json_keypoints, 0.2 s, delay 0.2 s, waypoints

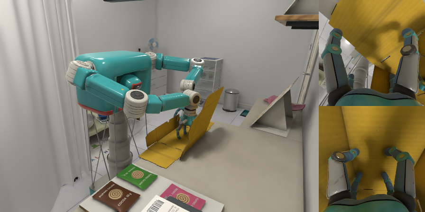R 477 20 815, 0 0 -100, -70 71 0, 75, tips 0 -45 123, 44 0 123, 0 44 123, -44 0 123. L 393 174 832, 0 9 -100, 100 -3 0, 126, tips 0 81 118, 81 0 119, 0 -81 118, -80 0 119. Base. Camera 857 -855 1327, -51 79 -34, 84 55 2
{"right": {"points": [477.3, 19.6, 935.0, 510.6, -14.0, 814.9, 443.4, 53.7, 815.1], "thumb": [0.0, -44.6, 123.0], "index": [44.1, 0.0, 123.0], "middle": [0.0, 44.2, 123.0], "ring": [-44.0, 0.0, 122.8]}, "left": {"points": [392.5, 163.4, 951.4, 465.9, 172.1, 832.0, 319.9, 175.8, 831.8], "thumb": [0.0, 81.2, 118.1], "index": [80.8, 0.0, 118.5], "middle": [0.0, -80.9, 118.4], "ring": [-80.0, 0.0, 118.6]}, "base": [0.0, 0.0, 0.000]}

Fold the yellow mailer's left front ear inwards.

{"right": {"points": [478.4, 18.5, 925.1, 511.5, -15.9, 805.1, 444.3, 51.5, 805.0], "thumb": [0.0, -44.5, 123.0], "index": [41.1, 0.0, 124.1], "middle": [0.0, 44.4, 122.9], "ring": [-46.3, 0.0, 123.7]}, "left": {"points": [389.1, 159.0, 951.2, 462.1, 168.9, 831.6, 316.1, 172.6, 832.0], "thumb": [0.0, 81.8, 117.8], "index": [81.2, 0.0, 118.6], "middle": [0.0, -81.2, 118.2], "ring": [-82.8, 0.0, 117.1]}, "base": [0.4, 0.0, 0.000]}
